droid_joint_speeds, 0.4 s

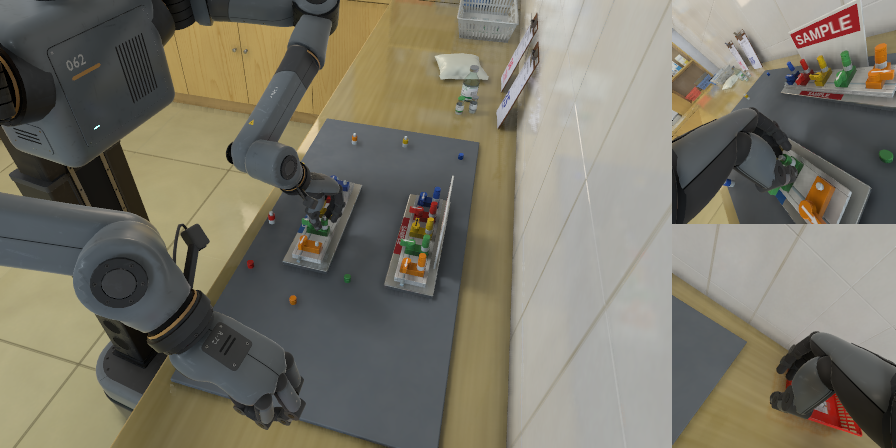R joints 99 94 -112 114 72 -38 49, 611 -352 250, 1 1 -100, 100 3 1, 28, tips 17 24 123, 25 68 125, 6 69 124, -13 40 67. L joints 80 43 -103 118 63 -98 166, 472 110 77, 0 0 -100, -35 -94 0, 23, tips 17 -27 124, 25 -66 124, 6 -66 124, -13 -40 66. Torso joints 698. Base. Camera 786 -545 755, -29 66 -69, 92 40 0

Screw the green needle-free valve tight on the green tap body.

[0.00, 0.00, 0.00, 0.00, 0.00, 0.00, 0.00, 0.71, 0.000, 0.000, 0.000, 0.000, 0.000, 0.000, 0.000, 0.000, 0.000, 0.000, 0.000, 0.000, 0.00, -0.01, 0.01, -0.01, 0.01, 0.00, 0.01, 0.85, 0.000, -0.013, 0.000, 0.000, 0.010, 0.000, 0.000, 0.014, 0.000, 0.000, 0.000, 0.000, 0.000, 0.000, 0.000, 0.000]
